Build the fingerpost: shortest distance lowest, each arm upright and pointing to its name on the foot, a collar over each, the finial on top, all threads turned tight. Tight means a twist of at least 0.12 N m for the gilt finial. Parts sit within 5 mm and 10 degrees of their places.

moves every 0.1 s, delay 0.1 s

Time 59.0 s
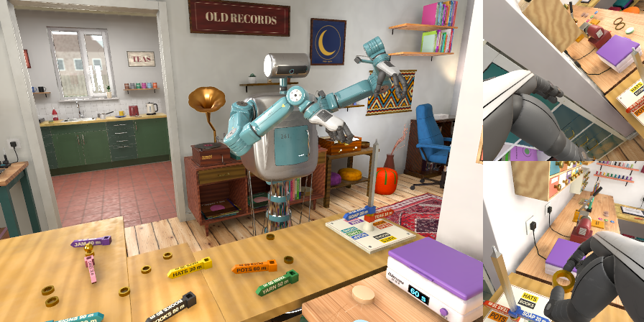C515 R591550487550584521538501408015t518526607i517566608m506545563e504551521 L648517546500600500459500591096t515512623i521394624m504394625e674505621

R555492510t499506497
R548494508
R535496506
R521498504
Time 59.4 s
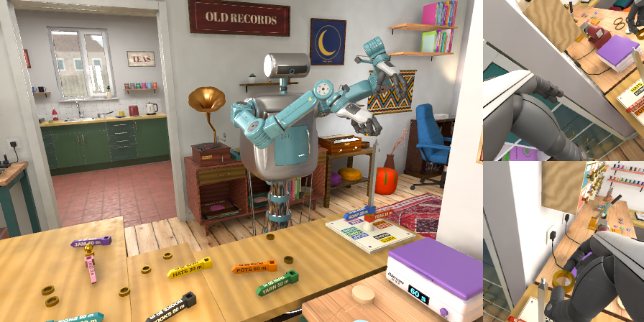C515 R613547492550584522541500409015t517526607i517566608m506545563e521546523 L649517546500600500459500591096t515512623i521394624m504394625e674505621

R509499501t500504498i501493497
Rt500502499i501495498
Rt500501499
Rm500500501
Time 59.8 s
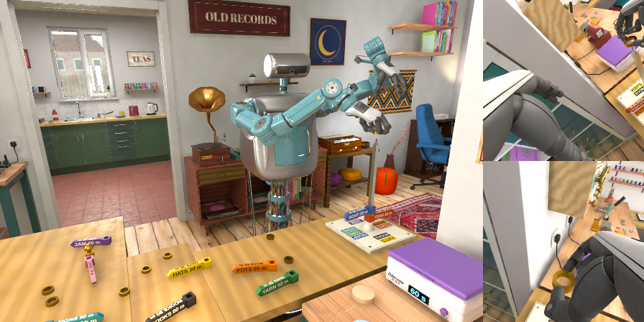C515 R617546493550584522540500408015t517526607i517566608m506545563e523545524 L648517546500600500459500591096t515512623i521394624m504394625e674505621

R500501500
R500506501501500500500m500500502
R500512502
R500517502
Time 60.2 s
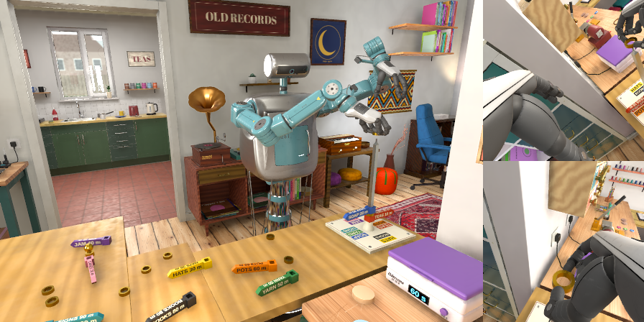C515 R617549493550584522540500408015t517525607i517566608m506545565e523547524 L648517546500600500459500591096t515512623i521394624m504394625e674505621

R500518501
R500518500
R500518500e494508500
R499522500
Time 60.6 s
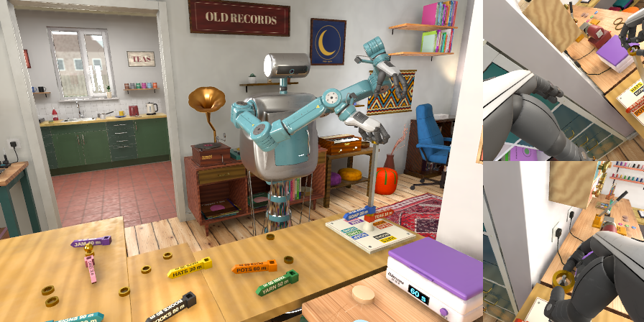C515 R617557494550584522540500408015t517525607i517566608m506545565e521552524 L648517546500600500459500591096t515512623i521394624m504394625e674505621

R499527500
R500537500
R500545500
R500549500
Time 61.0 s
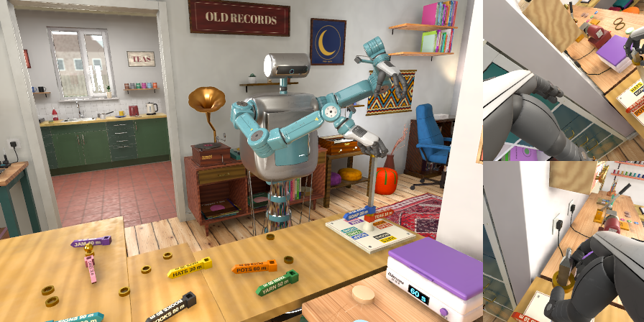C515 R617572494550584522540500408015t517525607i517566608m506545565e518560526 L648517546500600500459500591096t515512623i521394624m504394625e674505621

R500550500
R500550500
R500550501
R500549501e497518509
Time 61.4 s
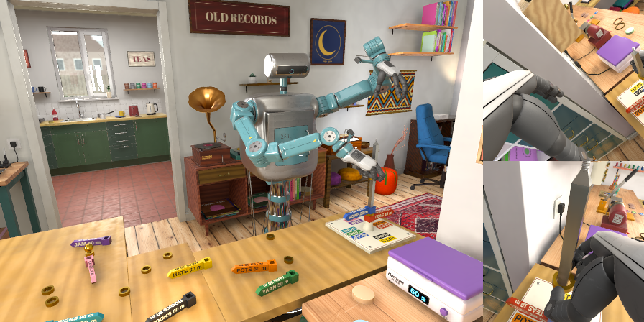C515 R617593494550584523540501409015t517525607i517566608m506545565e516571531 L648517546500600500459500591096t515512623i521394624m504394625e674505621

R500547500
R499540500
R500532501i500497499
R500522500t500501500i500499500
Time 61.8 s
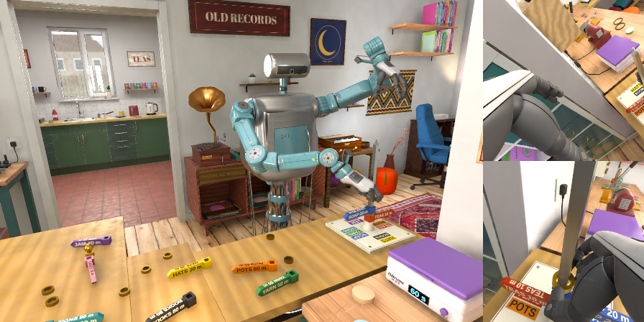C515 R617611494550584523540500409015t517525607i517566608m506545565e515577534 L648517546500600500459500591096t515512623i521394624m504394625e674505621

R500514500t500499500i500501500
R500507500t500498500i500501500
R500501500t500497500i500502500
R500497500t500497500i500502500
